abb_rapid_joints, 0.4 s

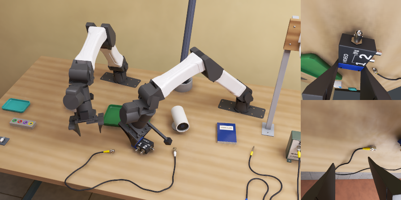R joints 11 34 69 58 81 -19, 507 -196 83, 28 22 -93, -54 84 4, 75. L joints 37 45 63 58 64 -63, 435 -30 29, -10 -48 -87, 97 -23 2, 49. Camera 1317 432 1042, -71 -32 -63, -39 92 -3
T_ROB_R: MoveAbsJ [11.4,33.7,69.3,58.0,80.5,-19.3], vmax, fine, tool0;
T_ROB_R: g_MoveTo 75.0;
T_ROB_L: MoveAbsJ [36.8,45.4,62.7,58.3,63.7,-63.4], vmax, fine, tool0;
T_ROB_L: g_MoveTo 49.4;

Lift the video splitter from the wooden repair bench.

T_ROB_L: MoveAbsJ [36.7,46.2,63.1,58.1,63.6,-63.4], vmax, fine, tool0;
T_ROB_L: g_MoveTo 39.4;
